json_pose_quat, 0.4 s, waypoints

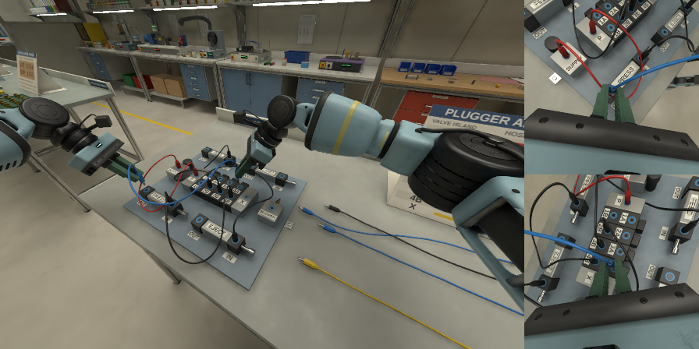R 605 58 103, -2 58 -81, 100 2 -1, 12. L 595 356 100, 2 -59 -81, -100 -2 -1, 12. Base. Head -1 41. Camera 212 -1 428, 76 -1 -65, -1 -100 0
{"right": {"position": [0.605, 0.058, 0.103], "rotation": [0.220, -0.667, -0.680, -0.210], "gripper": 0.012}, "left": {"position": [0.595, 0.356, 0.100], "rotation": [0.213, 0.677, -0.669, 0.223], "gripper": 0.012}, "base": [0.000, 0.000, 0.000], "head": [-0.014, 0.711]}

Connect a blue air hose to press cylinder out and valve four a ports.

{"right": {"position": [0.605, 0.056, 0.101], "gripper": 0.000}, "left": {"position": [0.595, 0.351, 0.100], "gripper": 0.000}}
